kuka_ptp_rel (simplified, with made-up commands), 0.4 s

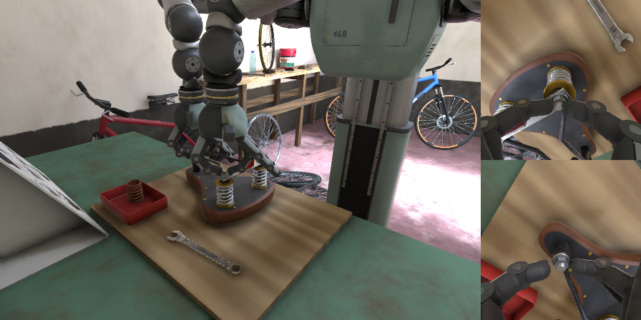R joints 101 52 -116 116 -71 -2 19, 459 -271 85, 1 0 -100, -68 73 -1, 20, tips 0 -20 129, 23 94 136, 0 18 131, -23 93 136. L joints 100 -9 -112 71 -70 17 -53, 528 -103 117, -1 -2 -100, 72 -69 1, 9, tips 0 12 129, 23 -103 129, 0 -15 131, -23 -101 131. Torso joints 764. Base. Camera 891 248 368, -70 -59 -40, -65 76 0

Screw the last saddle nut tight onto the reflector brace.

R: PTP_REL {A1 0.68, A2 -0.26, A3 -1.03, A4 0.03, A5 0.66, A6 0.17, A7 -28.99}
R: GRIP(14.1)
R: SET_thumb({thumb_x 0.0, thumb_y 3.2, thumb_z -0.6})
R: SET_index({index_x 0.0, index_y 1.1, index_z -0.9})
R: SET_middle({middle_x 0.0, middle_y -3.8, middle_z -1.0})
R: SET_ring({ring_x 0.0, ring_y 4.3, ring_z -3.4})
L: PTP_REL {A1 -0.02, A2 -0.10, A3 -0.04, A4 -0.18, A5 0.00, A6 0.05, A7 -0.07}
L: GRIP(0.0)
L: SET_thumb({thumb_x 0.0, thumb_y 1.1, thumb_z -1.7})
L: SET_index({index_x 0.0, index_y 4.3, index_z 4.0})
L: SET_middle({middle_x 0.0, middle_y 5.0, middle_z -1.9})
L: SET_ring({ring_x 0.0, ring_y 4.6, ring_z 4.0})
